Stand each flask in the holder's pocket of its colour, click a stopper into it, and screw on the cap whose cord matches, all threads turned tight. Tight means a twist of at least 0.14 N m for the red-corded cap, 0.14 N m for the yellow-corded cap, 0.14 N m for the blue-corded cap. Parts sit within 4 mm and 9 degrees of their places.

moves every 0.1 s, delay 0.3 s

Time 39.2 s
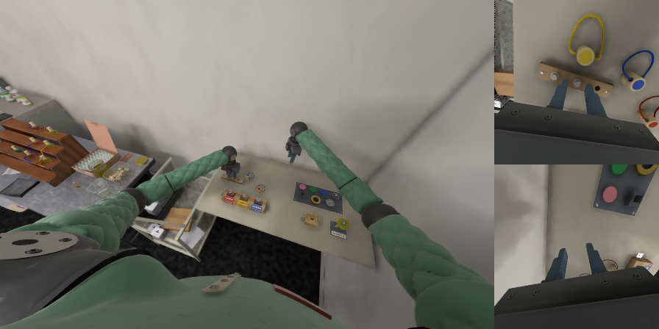C550 R564687424500600500509500400036e615641307 L473720414500600500597500478032e383647326

hold
L501500498500500500468
hold
hold
L500500499
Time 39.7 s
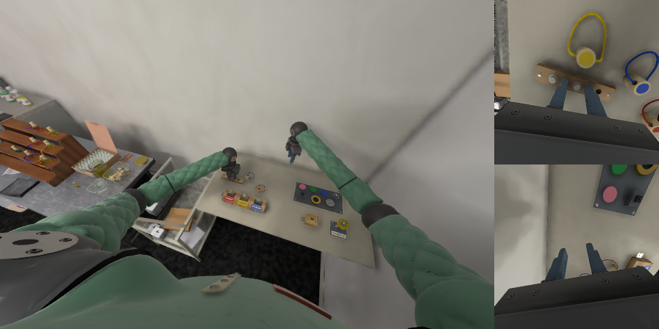C550 R564687424500600500509500400036e615641307 L473723414500600500597500478032e383648326

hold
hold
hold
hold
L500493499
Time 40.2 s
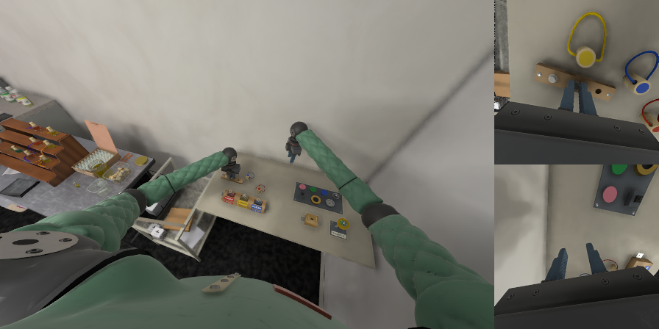C550 R564687424500600500509500400036e615641307 L473723414500600500597500478010e383648325

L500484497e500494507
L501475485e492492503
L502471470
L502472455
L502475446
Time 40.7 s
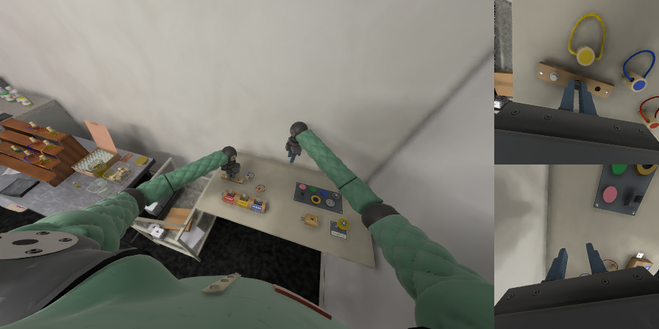C550 R564687424500600500509500400036e615641307 L473719413500600500597500478010e382647326

L502480448
L502486457
L502492471
L502496485
L501498492
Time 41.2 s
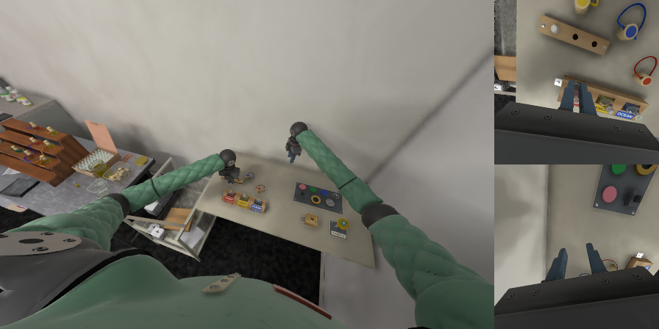C550 R564687424500600500509500400036e616641308 L474705391500600501597500478010e370645318

hold
hold
hold
hold
L500503497
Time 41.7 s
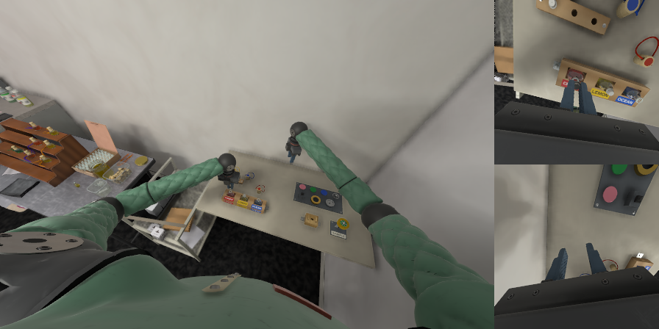C550 R564687424500600500509500400036e615641308 L474702382500600500597500478010e367645315

L499506494
L499508494
L499509496
L500510497
L501510498
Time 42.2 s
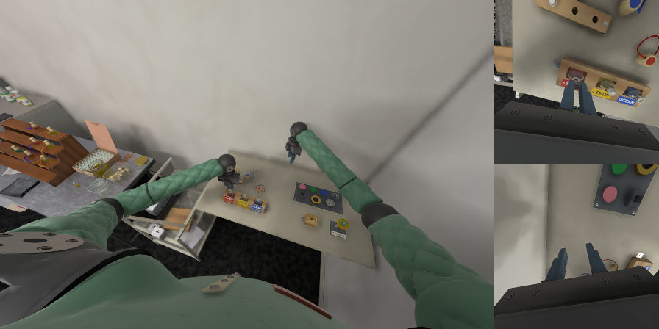C550 R564687424500600500509500400036e615641308 L474704381500600500597500478010e367645314

L501510499
L500511499
L500511499
L500513499
L500516498
